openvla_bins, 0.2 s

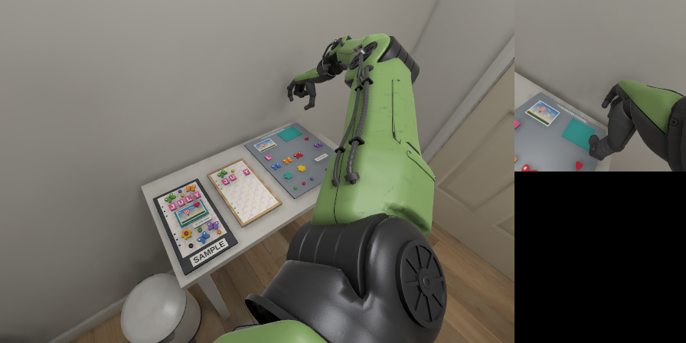R 150 -244 792, -12 74 67, -61 -58 53, 39, tips 15 10 116, 15 84 117, 6 44 74, -10 40 66. Base. Head -51 48. Camera 566, 0 -67 -75

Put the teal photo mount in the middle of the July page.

128 139 140 128 128 128 104 128 128 128 128 128 128 128 128 128 128 128 128 128 128 128 128 128
